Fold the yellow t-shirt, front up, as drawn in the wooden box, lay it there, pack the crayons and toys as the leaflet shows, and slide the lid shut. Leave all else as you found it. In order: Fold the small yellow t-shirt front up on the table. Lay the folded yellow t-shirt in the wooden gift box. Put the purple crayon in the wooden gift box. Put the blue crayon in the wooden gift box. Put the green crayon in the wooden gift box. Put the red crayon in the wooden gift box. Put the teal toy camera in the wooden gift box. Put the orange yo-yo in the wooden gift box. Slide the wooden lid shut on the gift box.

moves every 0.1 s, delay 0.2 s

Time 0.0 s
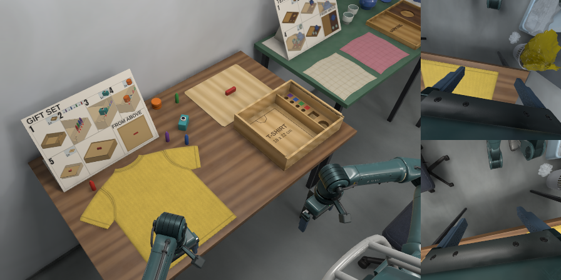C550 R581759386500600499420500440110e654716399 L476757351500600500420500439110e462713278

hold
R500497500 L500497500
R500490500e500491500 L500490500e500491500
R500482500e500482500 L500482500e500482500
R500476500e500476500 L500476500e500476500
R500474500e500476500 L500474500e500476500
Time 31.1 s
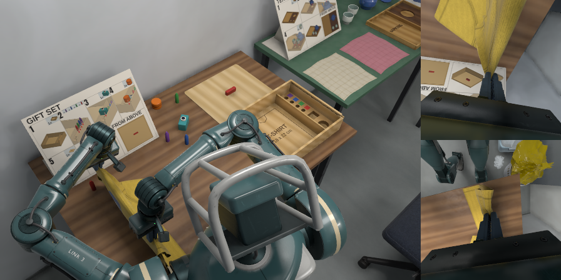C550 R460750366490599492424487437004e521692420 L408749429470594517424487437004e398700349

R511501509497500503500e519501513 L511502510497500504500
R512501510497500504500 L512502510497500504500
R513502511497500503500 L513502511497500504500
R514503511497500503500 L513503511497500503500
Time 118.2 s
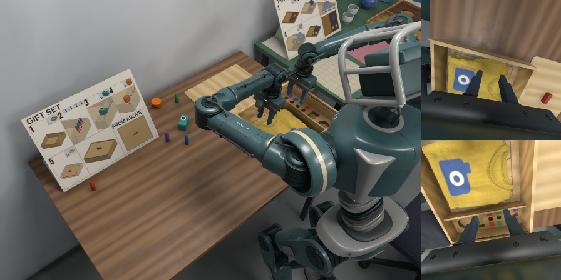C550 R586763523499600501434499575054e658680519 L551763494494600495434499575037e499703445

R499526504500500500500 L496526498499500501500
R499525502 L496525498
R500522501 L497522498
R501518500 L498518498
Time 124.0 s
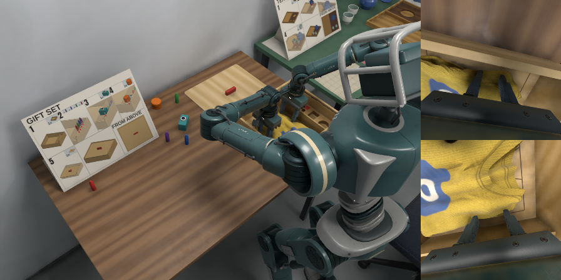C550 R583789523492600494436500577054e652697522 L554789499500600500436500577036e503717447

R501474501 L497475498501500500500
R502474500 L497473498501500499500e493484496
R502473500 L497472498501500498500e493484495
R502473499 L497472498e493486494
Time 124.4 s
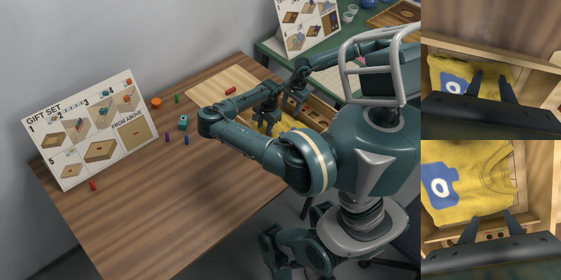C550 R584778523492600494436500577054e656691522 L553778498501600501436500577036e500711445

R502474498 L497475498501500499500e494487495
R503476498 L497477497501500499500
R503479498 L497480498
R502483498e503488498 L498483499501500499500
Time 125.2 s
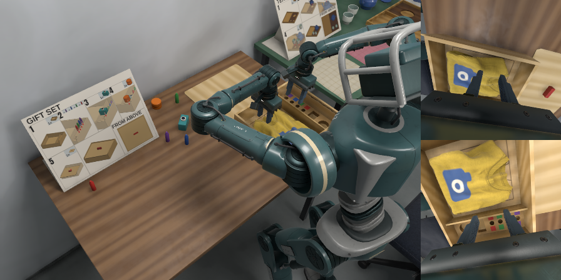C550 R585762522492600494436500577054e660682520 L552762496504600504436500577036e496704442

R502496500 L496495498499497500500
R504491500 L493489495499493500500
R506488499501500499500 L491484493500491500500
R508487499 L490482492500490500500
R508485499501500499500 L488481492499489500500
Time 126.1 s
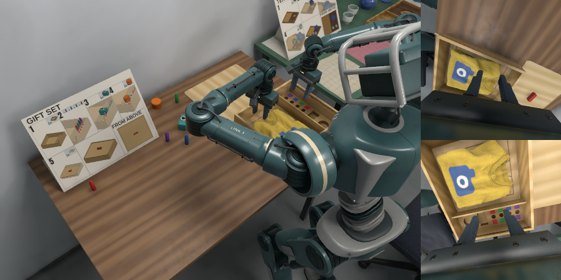C550 R589755522494600495436500577054e665678519 L546752492503600503422501562036e492699436

R514486498 L479492485500485500500
R515487498 L478495484501485501500
R516489498501500499500 L476495482501484501500
R517489497 L474496480501483501500
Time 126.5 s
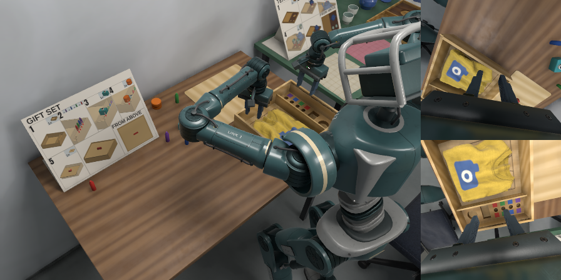C550 R595749521496600497436500577054e670675518 L538747486502600503411501546036e488697428

R518489497 L473496479502483501500e490498466
R519489498 L472496478502483501500e491496463
R520490497500499499500 L471496477502482501500
R521490497 L469497474502481500500
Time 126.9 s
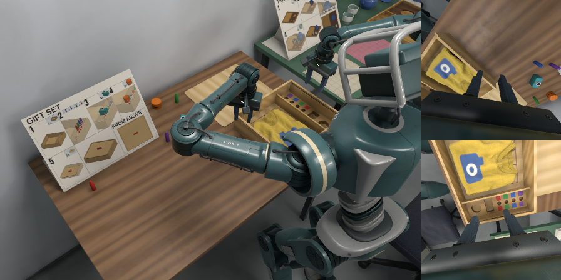C550 R602744520496600498436499577054e677673516 L527745478500600506403499523036e483697415

R521489496 L467497473502482501503
R522490496500500499500e521496491 L466497472502482501500
R523491496 L466497471502482501500
R524491497 L465498470502482501500
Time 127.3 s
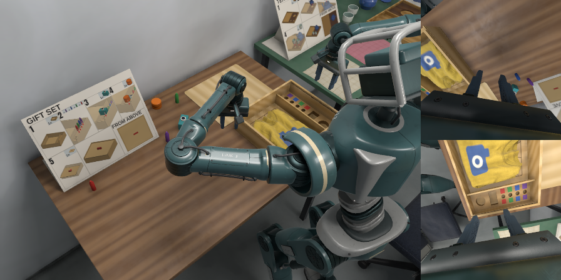C550 R610739519497600498435500576054e686673513 L515744467498600509400498497039e481697397

R524491496501500499500 L465498469501482501500
R524492496 L464498468501482501500
R524493496 L463498468502483501500
R524494496500499499500 L463498468502483501500
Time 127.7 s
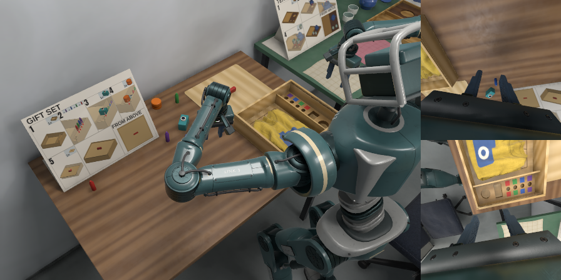C550 R620736517498600498435500576054e695672509 L500743455494599511404497471039e482698378

R524494496 L464498468502484501500
R524495497 L463499467501484501500
R524496496 L464499467501484501500
R523497496 L465499469501485501500
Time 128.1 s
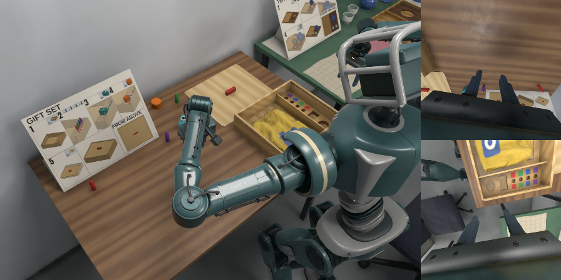C550 R630733515499600499435500576054e705675504 L485742442491599512414498449039e488700361

R522497496500500499500 L467499470502486501500
R521498497 L468499471502487501500
R520498497 L470499472501488501500
R519499497 L471500474501489501500
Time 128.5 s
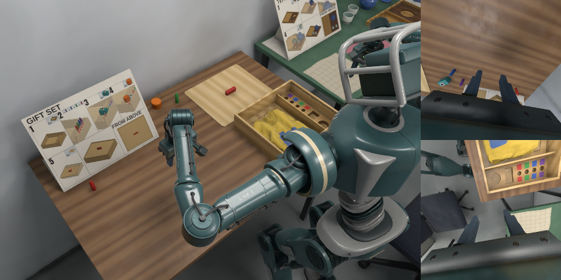C550 R641731514499600499434500576054e715682497 L469742427487598512429499429039e496700348

R517499497501499499500 L473500476501490501500
R516500497 L475500477501491501500
R513500497 L479500480500492500500
R508500498e505505495 L488500488500495500500e501512499
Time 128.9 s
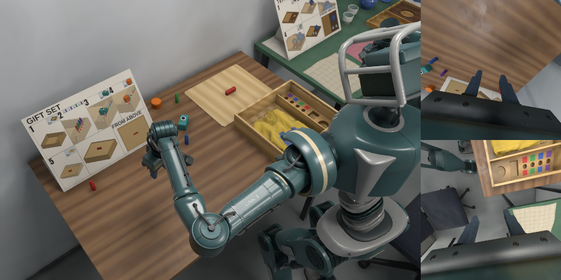C550 R648731513500600500434500575054e720686494 L458742417484598512440500420039e499700344

R503500500e502499497 L495500496
hold
hold
hold
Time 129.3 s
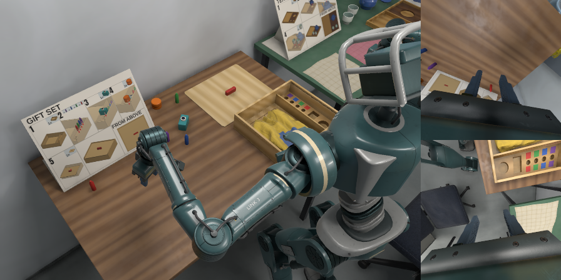C550 R651731512500600500434500575054e722688491 L453742412484598511446500416039e500703343

hold
hold
R500502500 L501502500
R500508500e500508500 L501507500e500506499
R500516500e500517500 L500516500e500516500
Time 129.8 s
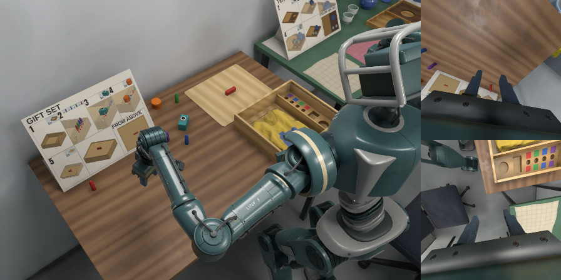C550 R651731512500600500434500575054e722688491 L453742412483598511446500416039e500703343

R500523500e500523500 L500523500e500523500
R500527500e500524500 L500527500e501522499
R500526500e500523500 L500526500e501521499
R500523500e500522500 L500523500e500521500
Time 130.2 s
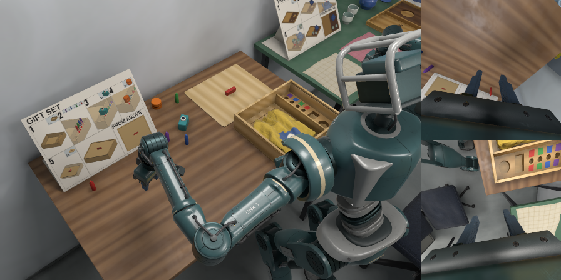C550 R651738512500600500434500575054e722693491 L453749412483598511446500416039e500709343

R500520500e500521500 L500520500e500522500
R500521500e500521500 L500521500e500521500
R500520500e500520500 L500520500e500520500
R500515500e499518500 L500515500e499520501
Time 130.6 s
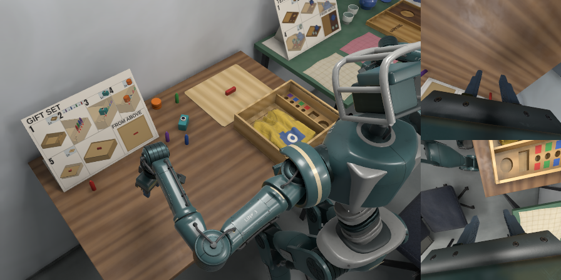C550 R651749512500600500434500575054e723705491 L453760412483598511446500416039e500720343

Re499511500 L500507500e499514501
hold
hold
R500501500
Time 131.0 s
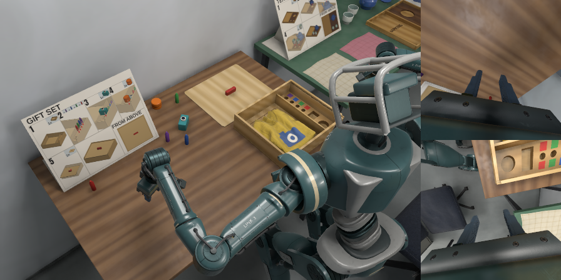C550 R651753512500600500434500575054e722710491 L453764412483598511446500416039e500725343

hold
B500500499
L500500500 B499503489
B498508472
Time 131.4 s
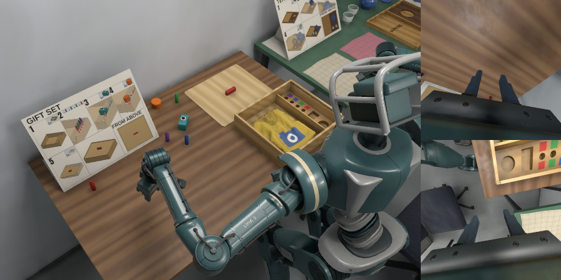C550 R651753512500600500434500575054e722710491 L453764412483598511446500416039e500725343

B498513455
B498515447
B497514450
B498510465
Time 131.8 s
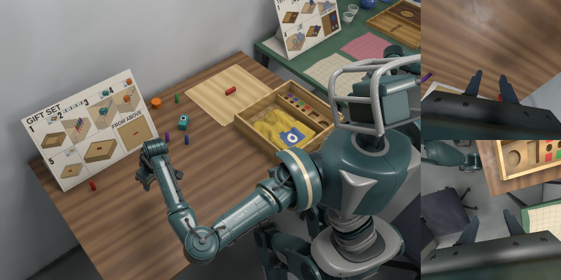C550 R657753506500600500441500581054e726710481 L451764424485598512438500421039e494725350

B499504485
B500500497
B500499500
B500501497
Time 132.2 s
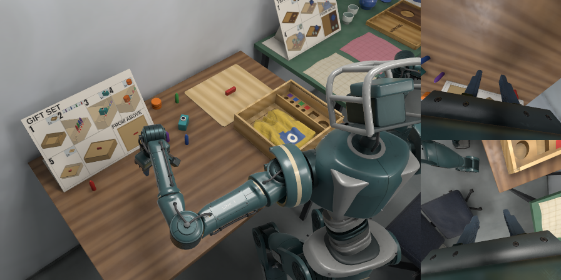C550 R663753500500600500448500585054e729710467 L450764436486598513432500427039e484725361

B500502495
B499502493
B499502491
B499503490
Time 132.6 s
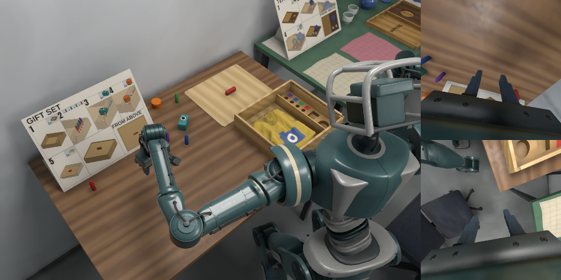C550 R663753499500600500449500586054e729710466 L450764438486598514431500428039e484725361

B500504488
B499504487
B499504486
B499504486
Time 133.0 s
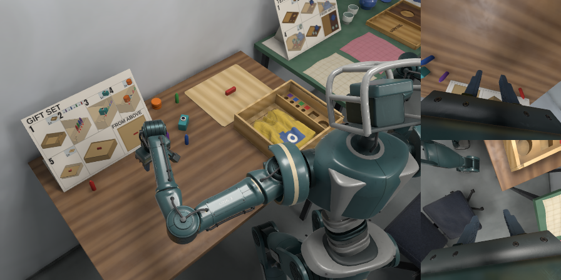C550 R665753497500600500451500587054e730710462 L450764442486598514429500430039e482725364

B499504485
B499504484
B499504483
B499505482
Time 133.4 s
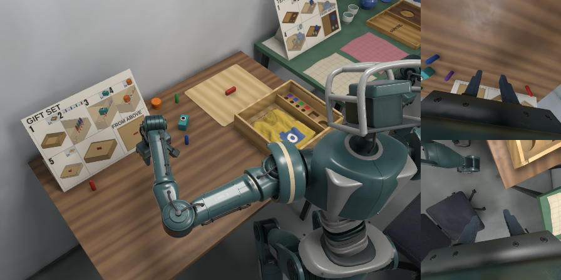C550 R668753493500600500456500590054e731710454 L450764449487598515426500433039e478725370

B499505481
B499505481
B499505482
B499505482
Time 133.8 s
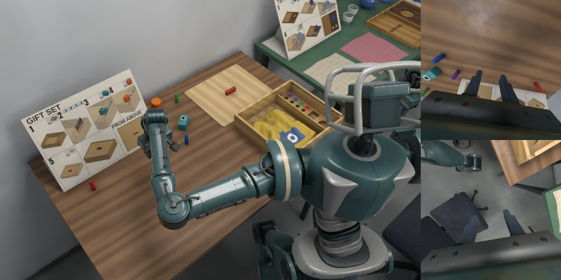C550 R670753489500600500460500592054e732710449 L451764455488598515422500437039e475725375

B499505482
B499505482
B499505482
B499505483
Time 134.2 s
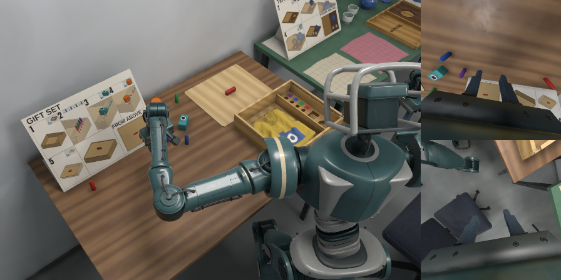C550 R673753485500600500465500594054e732710441 L452764463488598516419500441039e472725381

B499505484
B499504485
B499504485
B499504487
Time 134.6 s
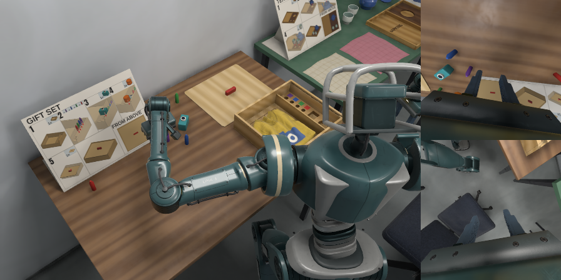C550 R675753481500600500469500595054e732710434 L453764469489598516417500445039e469725387

B499503488
B499503489
B500503490
B500502492
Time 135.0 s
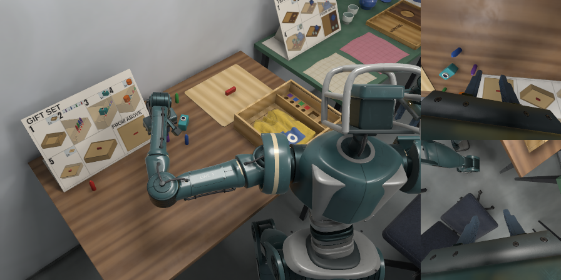C550 R677753477500600500473500596054e731710427 L454764475490598517414500448039e467725392

B500502494
B499501495
B499501496
hold
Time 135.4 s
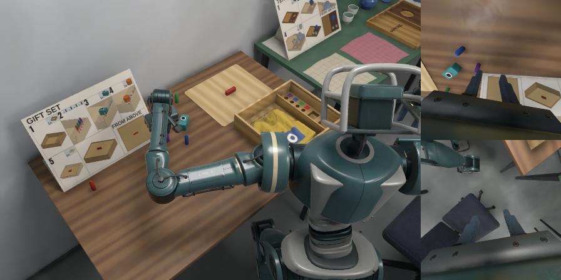C550 R677753476500600500475500597054e731710425 L455764477490598517413500450039e466725395

hold
hold
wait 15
L504501511499500499500
L507504522497500498500
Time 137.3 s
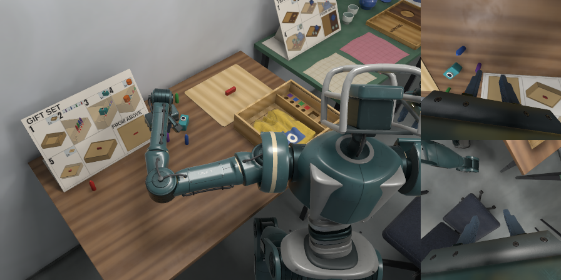C550 R677753475500600500476500597054e731710424 L455764478490598517413500451039e466725395

L509509528496500498500
L508513528496499498497
L504516523496499498500
L500519517496500498500
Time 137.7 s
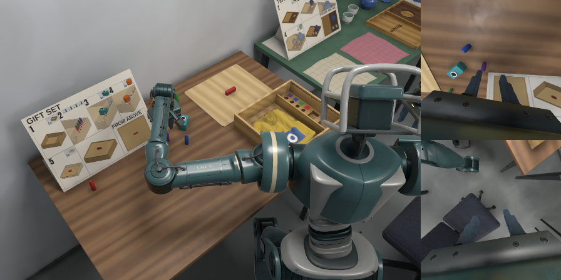C550 R677753475500600500476500597054e731710424 L458766485492599514413500451039e464724404

L498521510
L498520506500500499500
L498513502
hold
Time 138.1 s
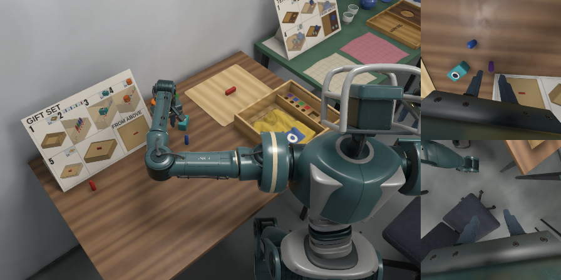C550 R677753475500600500476500597054e731710424 L458773493495599509413500450036e463723413

hold
hold
L500504500
L500508500
L499512499
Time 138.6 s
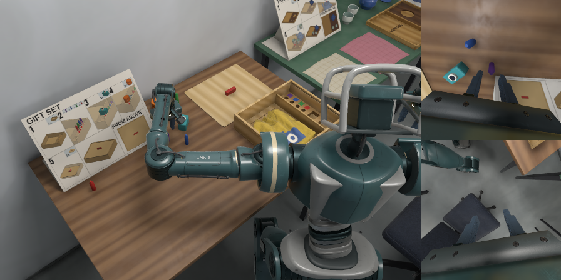C550 R677753475500600500476500597054e731710424 L458777493495599509413500450036e463723414

L499514500
L499515500
L500515500
L500513500
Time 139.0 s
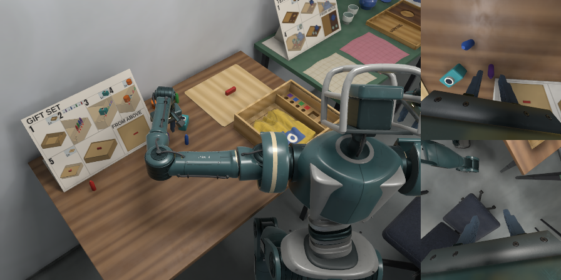C550 R677753475500600500476500597054e731710424 L457782493495599509414500450036e463723414

L500509500
L500505501
L500502500
hold
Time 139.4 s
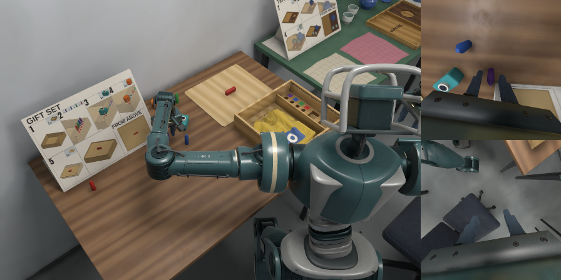C550 R677753475500600500476500597054e731710424 L457786493495599509414500450036e463723414

L500500500500500500496
L500500500
L500500500500500500496
hold
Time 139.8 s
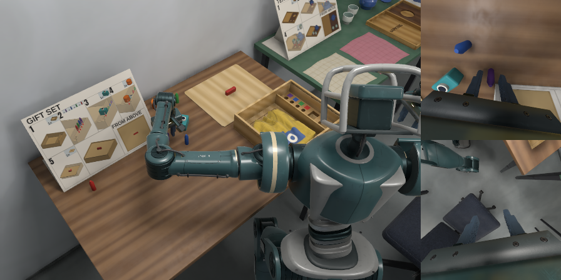C550 R677753475500600500476500597054e731710424 L457787494495599509414500450032e463723414

L500500500500500500496
hold
L500500500500500500496
hold
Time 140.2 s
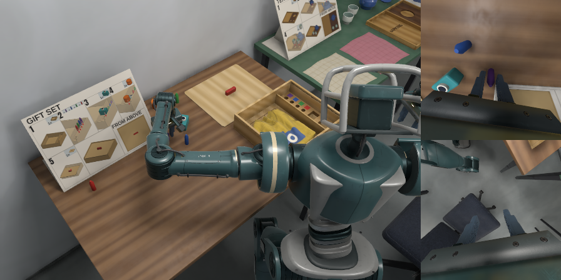C550 R677753475500600500476500597054e731710424 L457787494495599509414500450024e463723414

L500500500500500500496
hold
L500500500500500500496
hold
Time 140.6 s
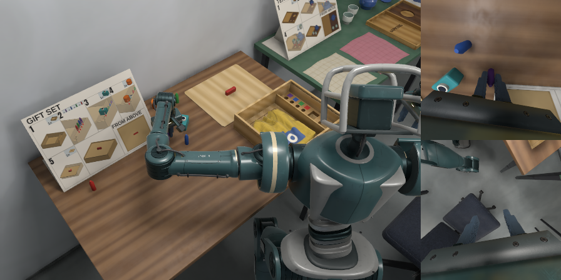C550 R677753475500600500476500597054e731710424 L457787494495599509414500450016e463723414

L500500500500500500496
L500500500500500500505
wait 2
L500490500
L500480500
L500473500
L500473500
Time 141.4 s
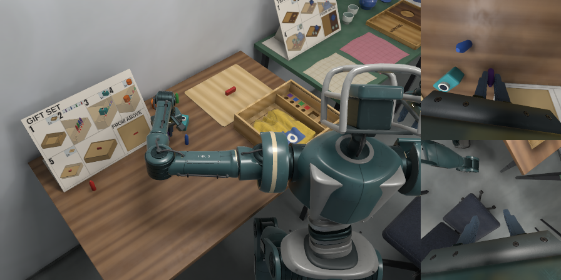C550 R677753475500600500476500597054e731710424 L457784494495599509414500450015e463723414

L500474500
L500476501
L505478503
L511479505500499500500
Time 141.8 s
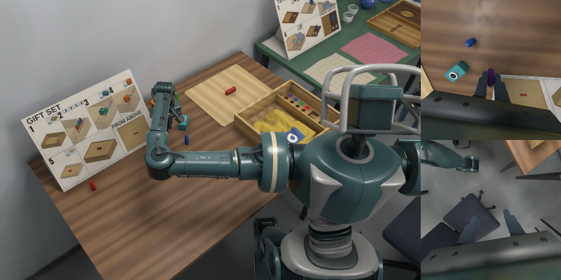C550 R677753475500600500476500597054e731710424 L457772493495599509414500450015e463723414

L519480508
L527480511500499500500
L535481515500499500500
L541482518500498500500
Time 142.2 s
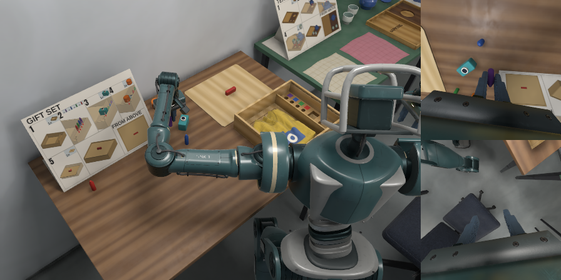C550 R677753475500600500476500597054e731710424 L463765496495599509414500449015e463722416

L545486519
Re500501500 L546489519e505494532
L546493519500499499500e507493531
L544496518500498499500
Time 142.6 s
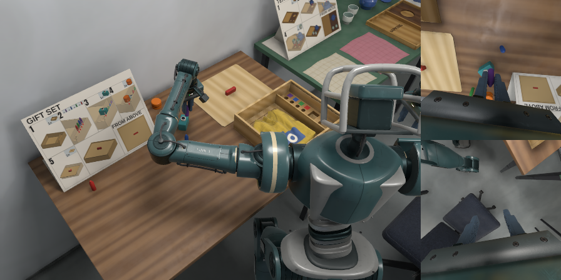C550 R677753475500600500476500597054e731710424 L483757504494599509415500447015e465721430

L543500517500498500500
L543501516500498500500
L545500516500498499500
L546500516500498499500
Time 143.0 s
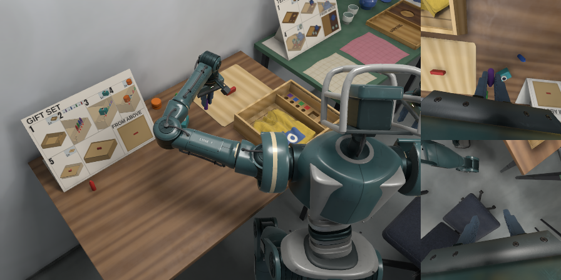C550 R677753475500600500476500597054e731710424 L499756511494599508416499445015e468719440

L546500517500498500500
L547500517500498500500e520494533
L547500516501498499500e523494533
L547500516501498499500e525495532
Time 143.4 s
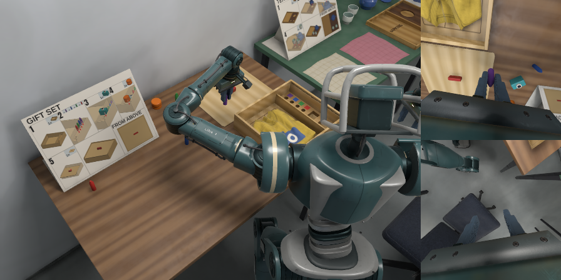C550 R677753475500600500476500597054e731710424 L518756517494600508418499443015e474718454

L546501517500498500500e528497532
L546500517500498500500e532495532
L545500517500498500500e533495529
L543499518500498499500
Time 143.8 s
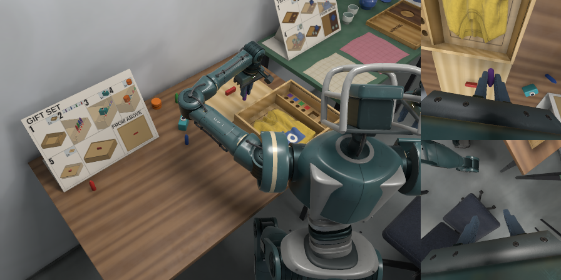C550 R677753475500600500476500597054e731710424 L537756524494600508420500440015e485716468

L542500519
L540500518501498500500
L538500518501498500500
L536501519
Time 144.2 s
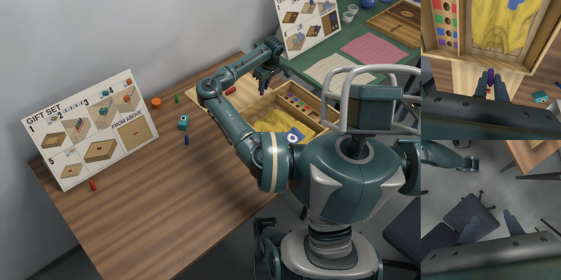C550 R677753475500600500476500597054e731710424 L555756532494600507422500438015e500714479

L536502521500499499500
L537503522
L536505522
L533507521
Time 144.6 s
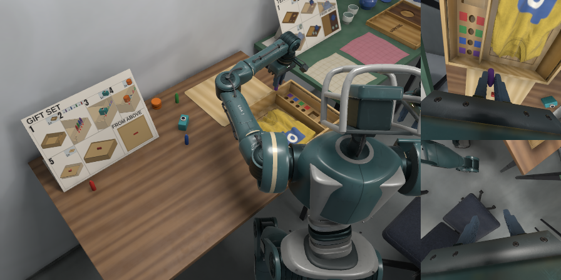C550 R677753475500600500476500597054e731710424 L570756540494600507423500436015e516714487

L527509517e535500506
L519511513
L510514507
L504518503
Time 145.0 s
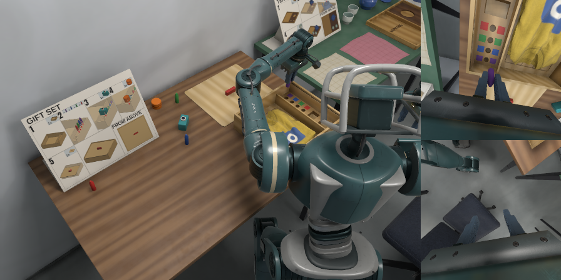C550 R677753475500600500476500597054e731710424 L583759548494600507423500436015e533714491

L502521501
L501522500
L500515500
L499506500
